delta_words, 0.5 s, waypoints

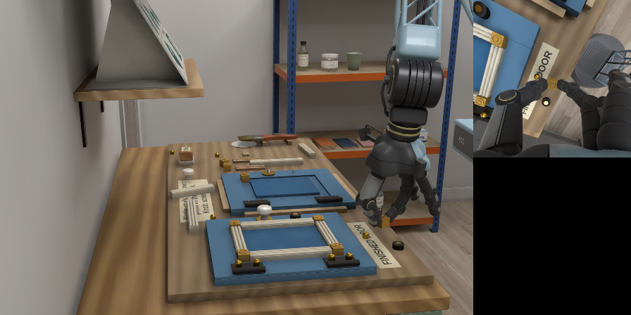R 285 441 1028, -8 98 20, 88 -3 47, 14, tips 0 -20 176, 30 110 169, 0 18 178, -30 109 169. Base. Camera 507, 0 30 95, 100 1 0

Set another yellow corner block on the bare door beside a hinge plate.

R left 45 up 38 away 99 cw 11 close 14t500510496i500492504m500485494r500495504 B500500500
